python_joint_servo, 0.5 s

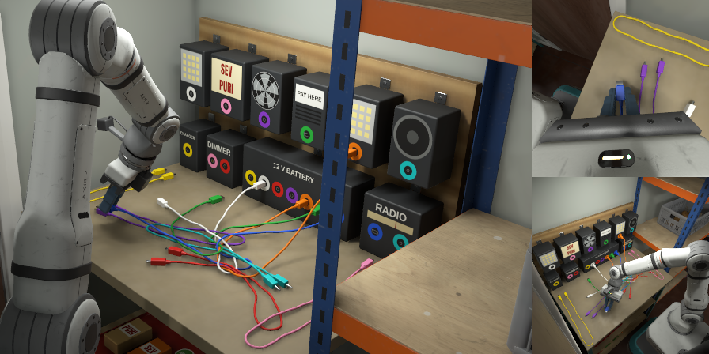R joints -34 14 117 39 52 -108, 372 346 60, -22 44 -87, 90 45 0, 15. Torso joints 341. Camera -288 -744 667, 65 64 -40, 71 -70 4
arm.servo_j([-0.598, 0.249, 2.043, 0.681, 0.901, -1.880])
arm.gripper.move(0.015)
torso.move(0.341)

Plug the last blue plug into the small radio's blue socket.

arm.servo_j([-0.541, 0.175, 2.034, 0.647, 0.957, -1.803])
arm.gripper.move(0.000)
